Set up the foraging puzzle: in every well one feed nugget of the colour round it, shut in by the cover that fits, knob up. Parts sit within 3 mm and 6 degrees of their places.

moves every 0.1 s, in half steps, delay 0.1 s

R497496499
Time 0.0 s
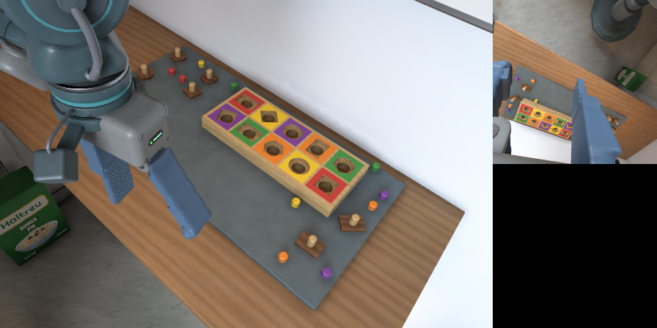C551 R473589310500600500412500548090e397483271

R497500499
R497508499e504512503
R497518499e501524502
R497528499e501536502
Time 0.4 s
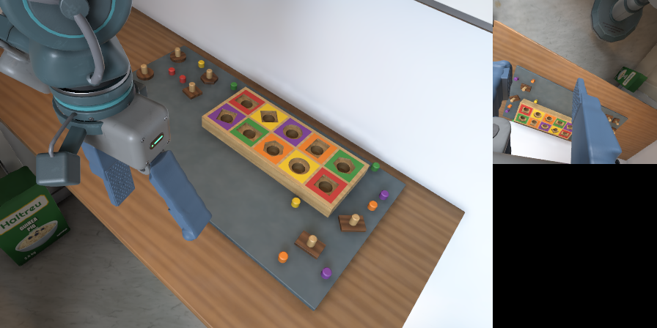C551 R473591310500600500412500548090e397486271

R497536499e501542502
R497546499e504546503
R497550499e506546503
R497544499e504544503
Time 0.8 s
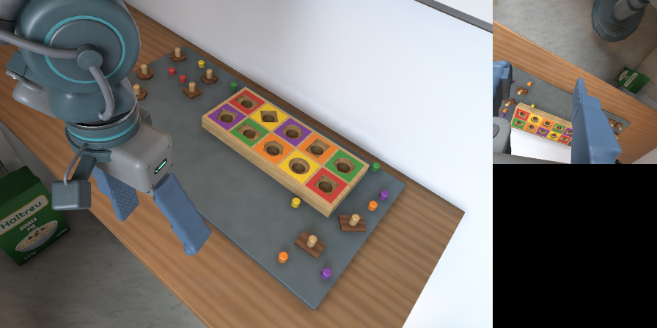C551 R473601310500600500412500548090e397495272

R496538500e501542502
R495536498e501542502
R497538499e504542503
R497538499e504542503
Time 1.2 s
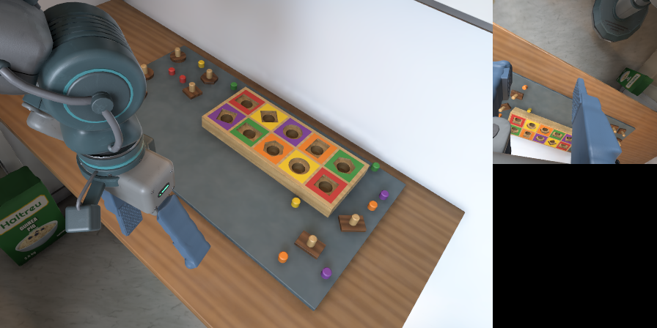C551 R473609310500600500412500548090e397502272

R497536499e503542501
R497536499e501542502
R497536499e503542501
R497538499e503542501
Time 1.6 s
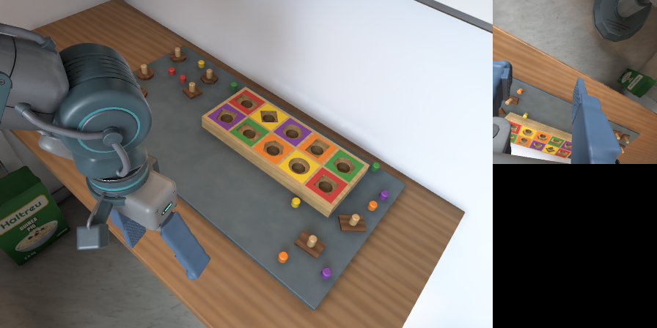C551 R473619311500600500412500548090e397513272

R497536499e501542502
R497536499e501542502
R497536499e501542502
R497538499e503544501
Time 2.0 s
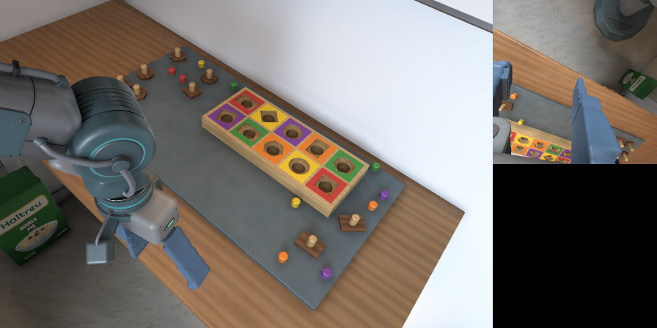C551 R473627311500600500412500548090e397519272

R497538499e503544501
R497538499e503544501
R497538499e503544501
R497538499e503544501
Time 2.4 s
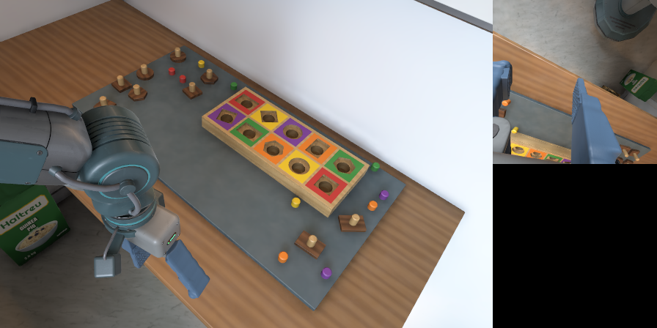C551 R473637310500600500412500548090e397531272

R497532499e500542500
R497522499e497536499
R497512499e500524500
hold
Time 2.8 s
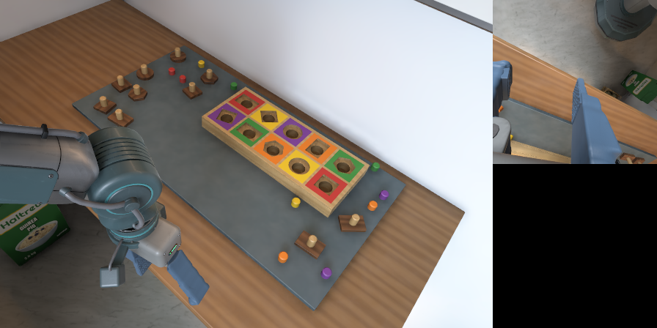C551 R473643310500600500412500548090e397537271

hold
hold
hold
hold
B501499500
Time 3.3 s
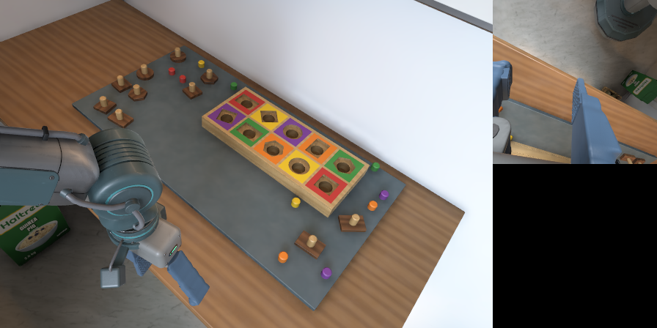C551 R473643310500600500412500548090e397538271

B506497500
B515493500
B525487500
R501500502 B534482500
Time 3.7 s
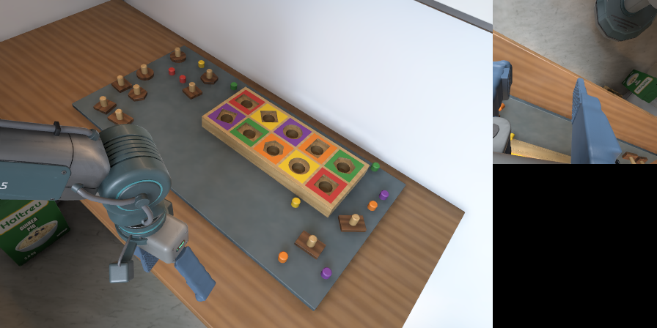C551 R477643313500600500412500548090e400538273

B541479500
B548476500
B553473500
B557471500
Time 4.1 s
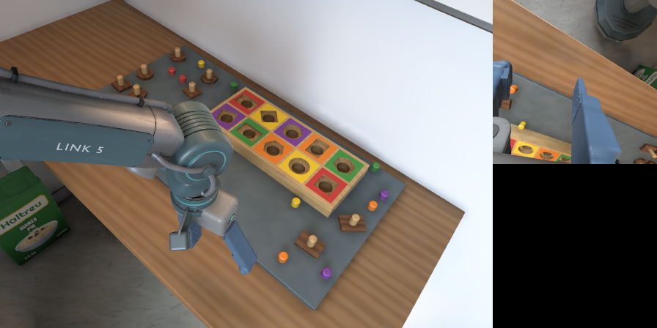C551 R497643327500600500412500548090e421538288

B560470500
B560469500
B559469501
B557471501
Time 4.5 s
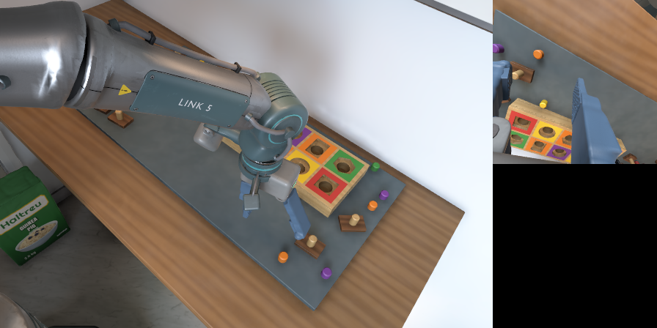C551 R521643343500600500412500548090e445538304

B553473500
B547476500
B540479500
B533483500
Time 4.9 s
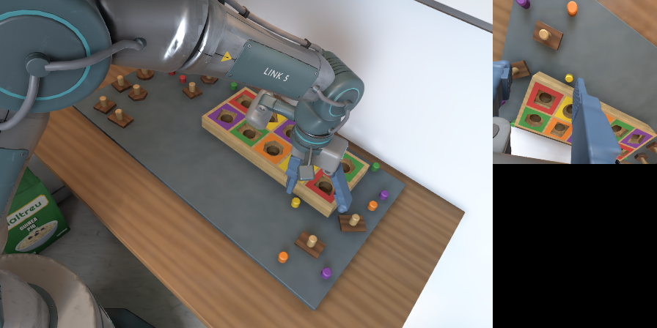C551 R539643356500600500412500548090e461538315

B524488500
B515493500
hold
hold
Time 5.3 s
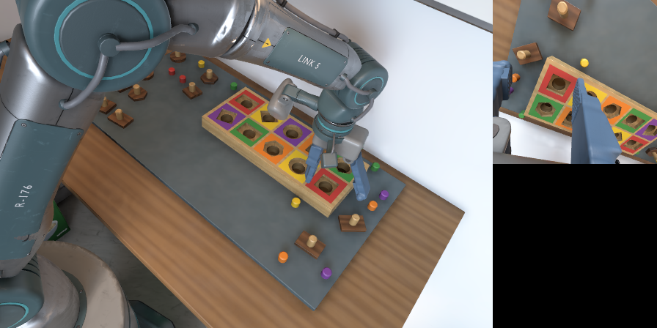C551 R547643361500600500412500548090e471538322

hold
hold
R498496496500500500460
R487480480503500505460
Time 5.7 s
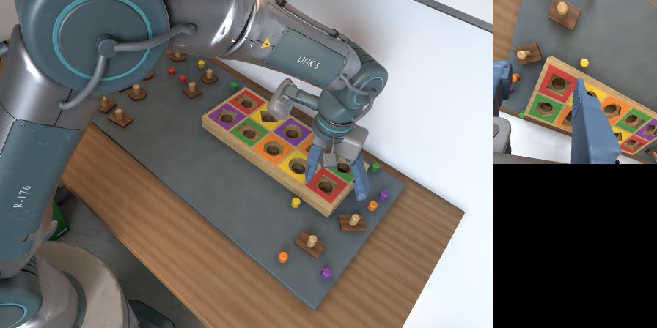C551 R547643361500600500412500548090e471538322

R475466459506502511460
R464470433507504512460
R454484415507502512460
R452496409506502513478
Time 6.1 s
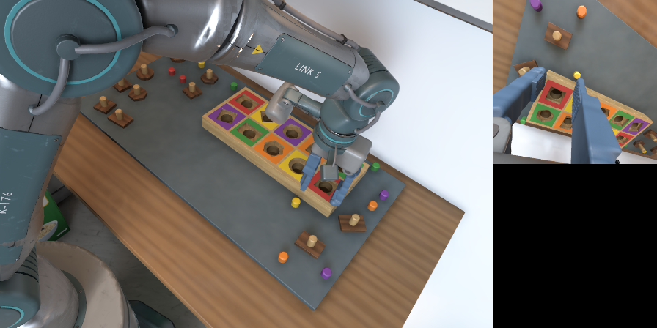C551 R540638348492600505413490549034e466533314

R452504409506502513500
R454518412506502513500
R457530420505502514500
R469542446504502512500
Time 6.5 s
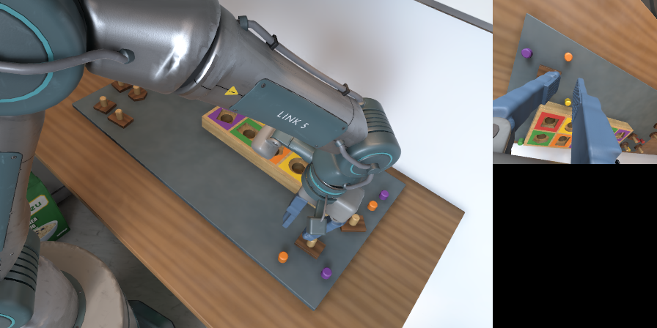C551 R531642329482598511416479550026e463531305

R481546472503502510500
R491530489502500506500
hold
hold
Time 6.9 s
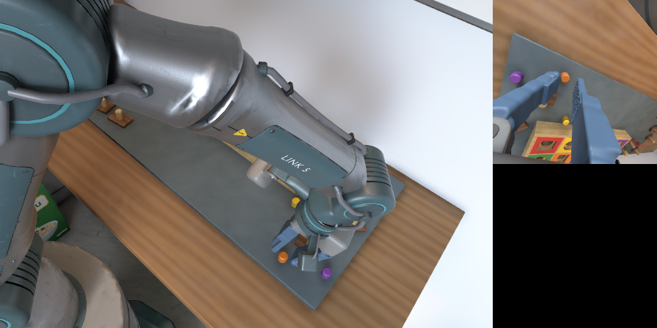C551 R529649326477597513417474549026e467532304

hold
R497498500
hold
R499512498
R500534500
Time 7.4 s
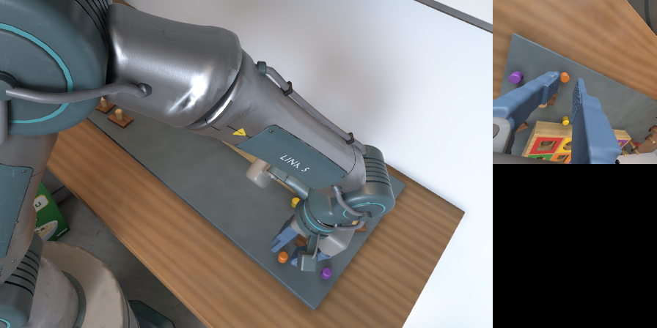C551 R529649326478597513417474550026e467533304

R500542500
R500532500500502500500
R499516498
R497504497500500500500
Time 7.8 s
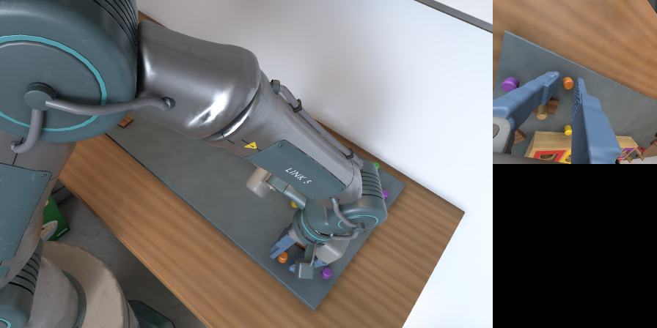C551 R529656326477597513417474550026e471535305

hold
R497496500
R498496501500500500491
hold
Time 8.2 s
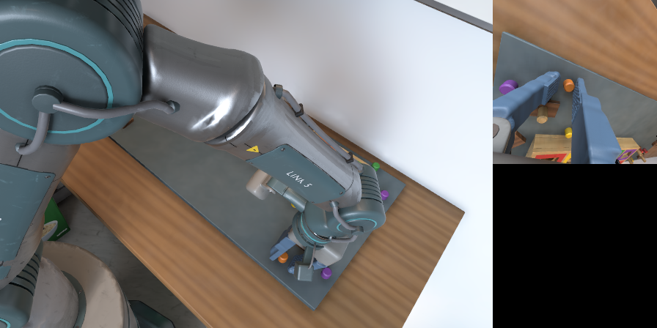C551 R529657326477596513418474550025e472535305

hold
hold
R497486500
R497466500
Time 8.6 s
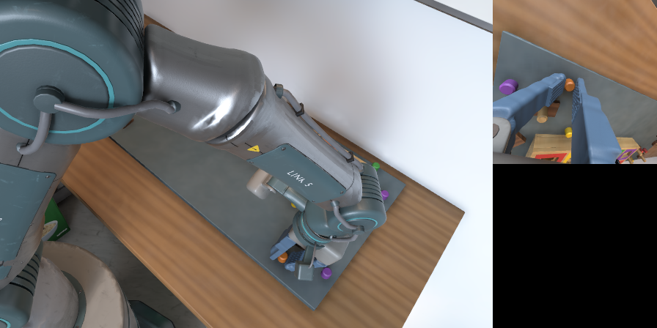C551 R529657326477596513418474550017e472535305

R499462498
R499478498
hold
hold
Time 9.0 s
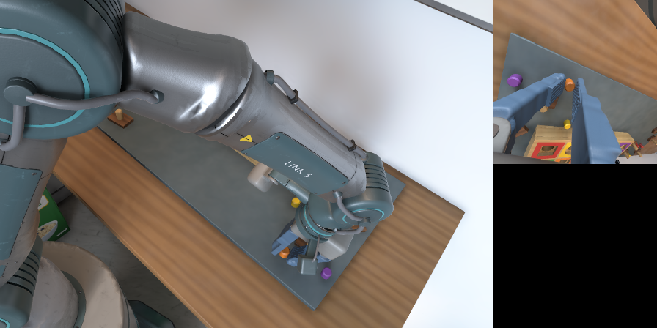C551 R529652325477596513418474550017e469533305

R497498500
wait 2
R496496498
hold
R497496500
hold
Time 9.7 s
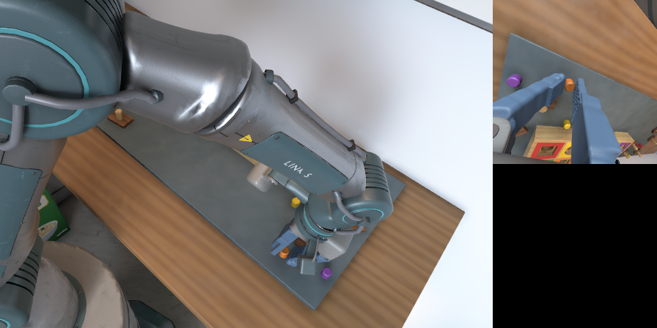C551 R529651326477596513418474550017e469533305

hold
R497470515499500498500
R497446537
R494448566497500497500
R496466590
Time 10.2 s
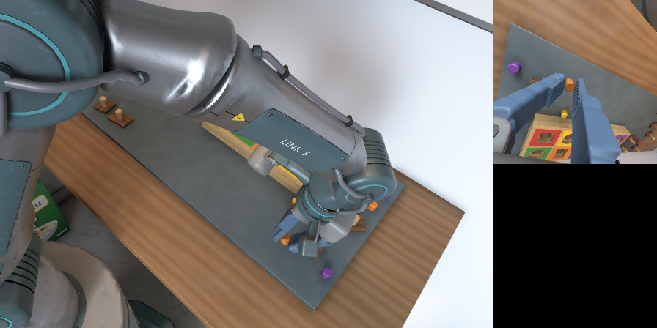C551 R529643333478597512417475551017e464532307

R495480603500500497500
R496492605500500497500
R494496606500500497500
R495498608500500497500
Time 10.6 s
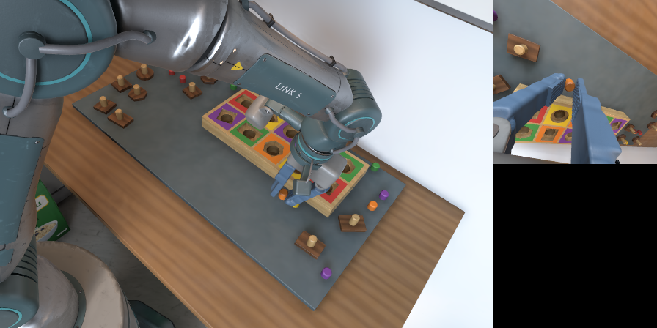C551 R528641356480597510417478551017e465533316

R495500608
R493502606500500497500
R495512602
R495522593500500497500
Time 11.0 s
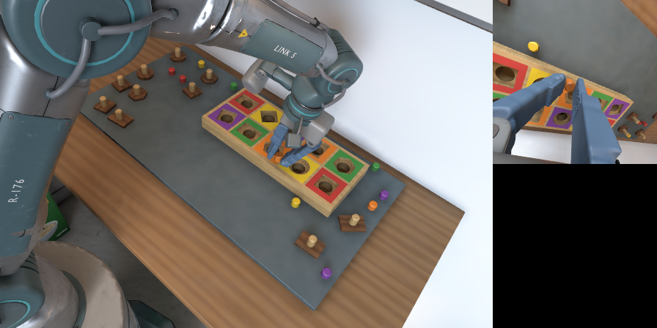C551 R527642379482598509416480551017e468538327

R497532561
R497534525
R498522504
hold
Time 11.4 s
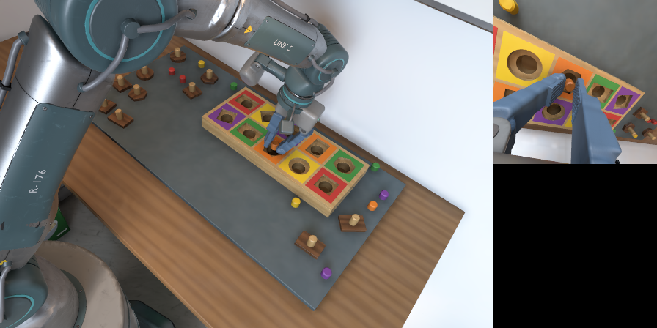C551 R527649388482598509416480551017e471541332

R499498498502500499500
hold
R499498498502500499503
hold
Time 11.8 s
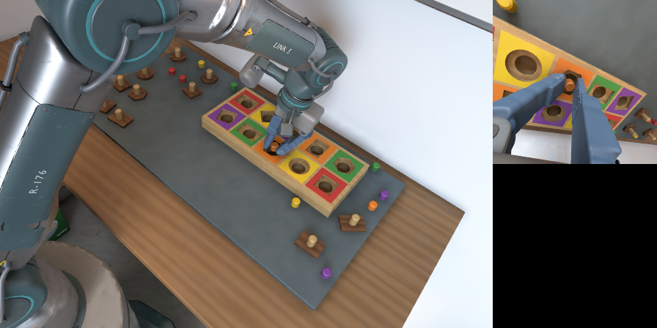C551 R527649388483598510416480551017e471541332

R496496498
hold
hold
hold
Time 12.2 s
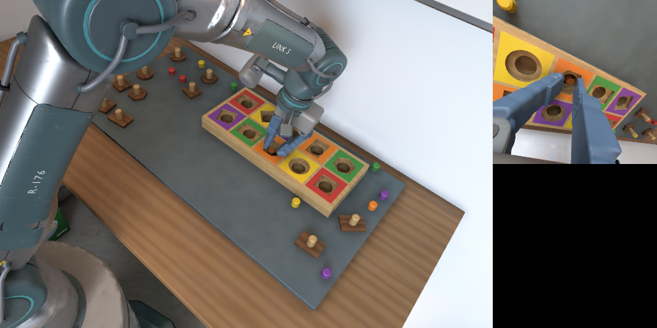C551 R527649388483598510416480551020e471541332

hold
hold
R479482509499494498500
R458468521498488497506
R434472532496484495500
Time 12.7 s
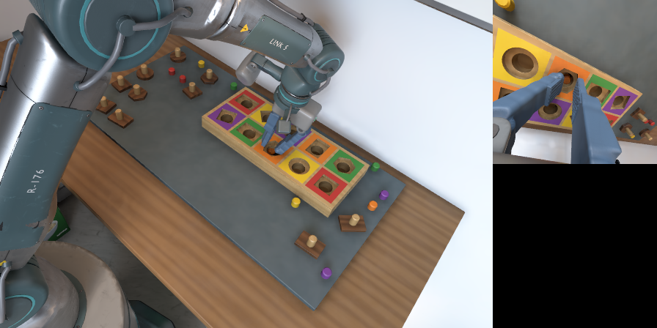C551 R525647389483598509414481548020e469540332

R420486542498482494500
R411496546499480496500
R408496545498480497500
R409498546498480496500
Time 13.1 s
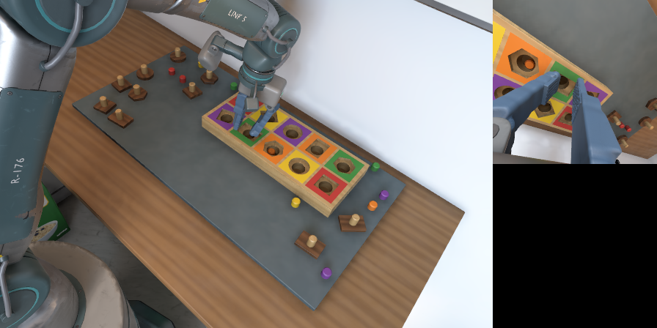C551 R507645398486599505408485536026e460537334

R409498546498480496500
R409498547500482496500
R408496547500482496500
R410496546501480496500
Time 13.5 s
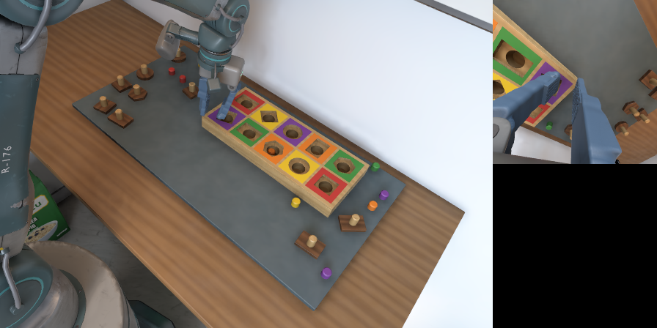C551 R485645410490600501403490521026e448534338

R411498546499480496500
R412498545499480496500
R411498545501480496500
R411498546501482496500
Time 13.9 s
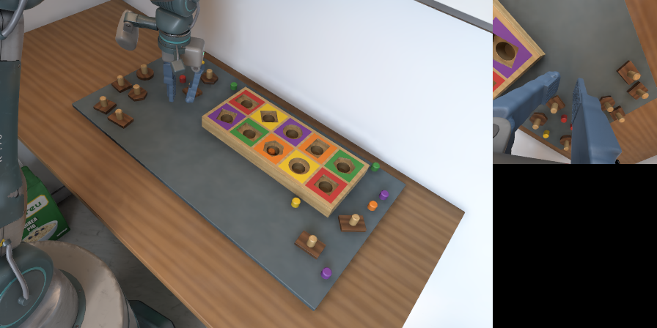C551 R468645419494600499400494507026e442534342

R412498546502482496500
R412500546502480496500
R414502543502480496500
R435512533500484498500
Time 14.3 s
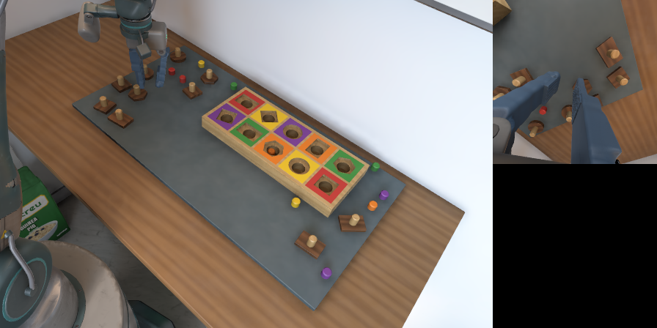C551 R447645430499600499400499491026e432536348

R458520521500486498500
R481516508
R494504499502498500500
hold
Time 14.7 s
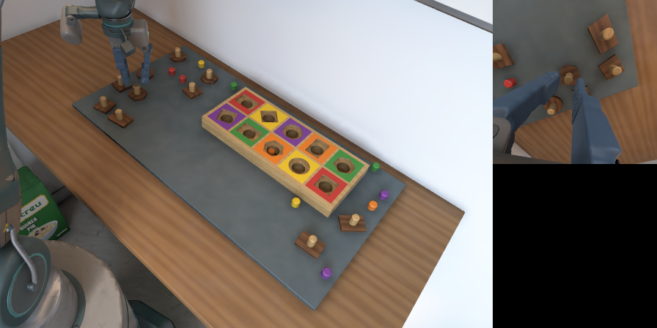C551 R441649433500600499401500485026e430538352

hold
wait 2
R503496496
R505496497
hold
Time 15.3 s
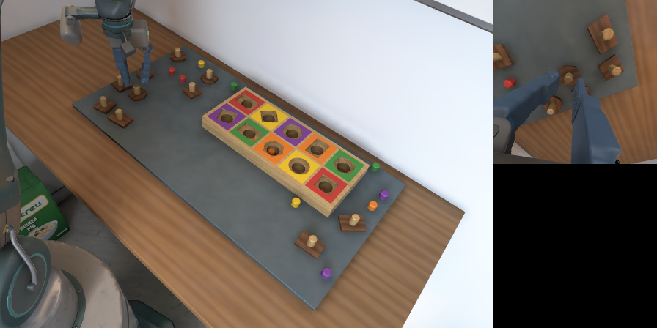C551 R441648433500600499401500485026e430538351

hold
hold
R505518497
R507538495
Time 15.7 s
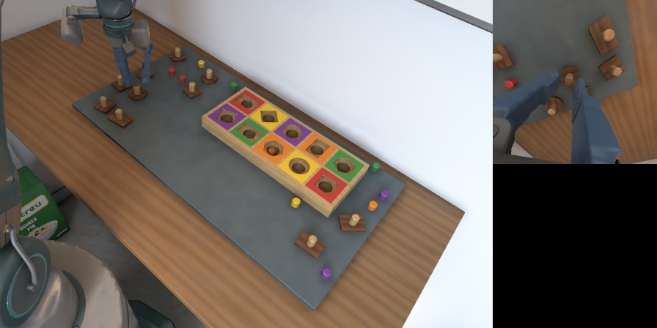C551 R441649433500600500401500485026e430538351

R507536497
R505520497
R503506496
hold
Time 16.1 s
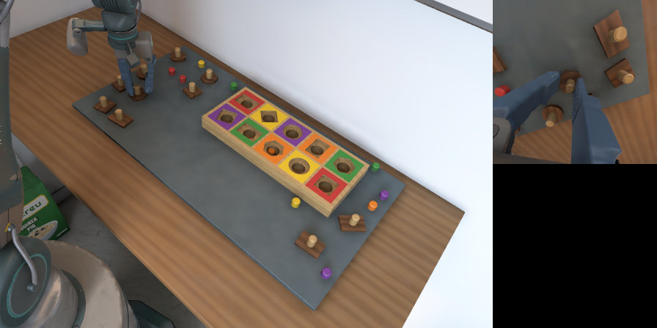C551 R443656433500600499401500485026e431540354

hold
R500498498500500500486
hold
hold
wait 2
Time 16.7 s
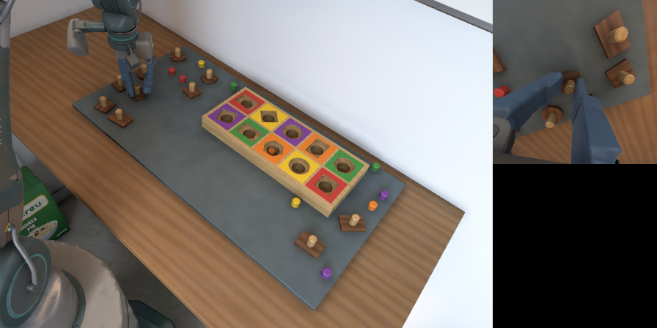C551 R443656433500600499401500485015e431540354

hold
R500486498
R500464498
R500460498
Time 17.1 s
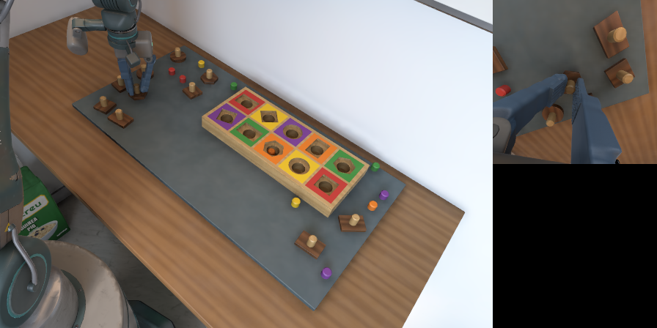C551 R443654433500600499401500485015e431540354

hold
R500496498
hold
hold
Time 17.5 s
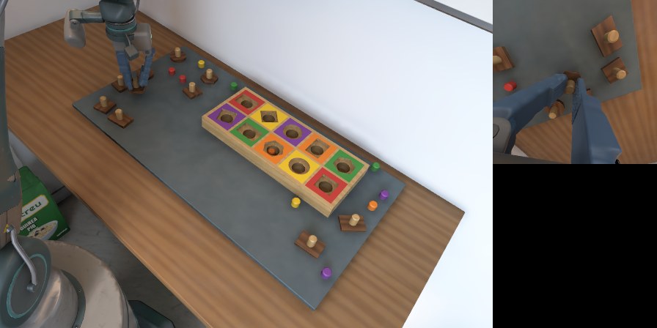C551 R443650433500600499401500485015e431539352

R516472488
R534450479
R560450467
R578468455
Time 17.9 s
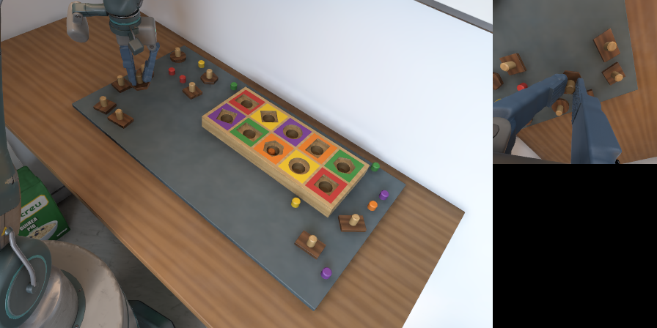C551 R450643429500600500401500485015e433535347

R589484449
R589492447500500500500
R589496449
R589498449500500500500
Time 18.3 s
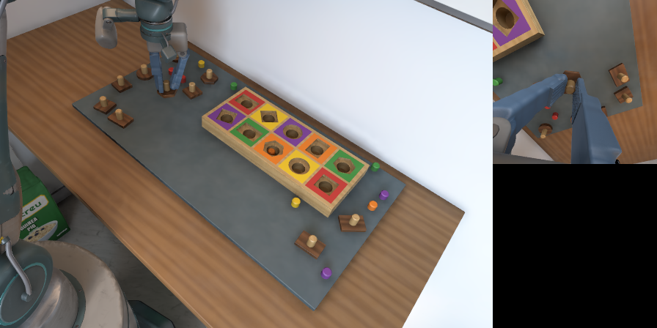C551 R469641418499600500401499485015e439533340

R591498449
R591498447
R588498448
R588498448
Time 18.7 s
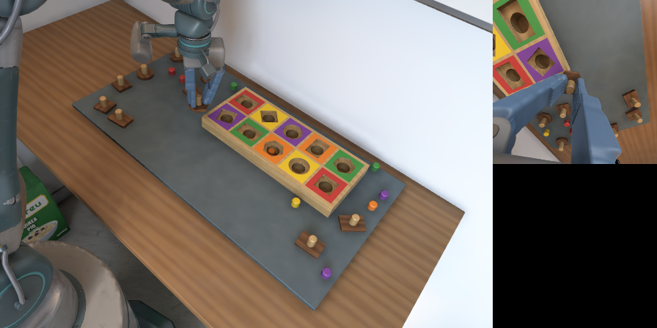C551 R486641409498600500401499485015e444533336

R590500449
R590500449
R588498448498500500500
R588496450
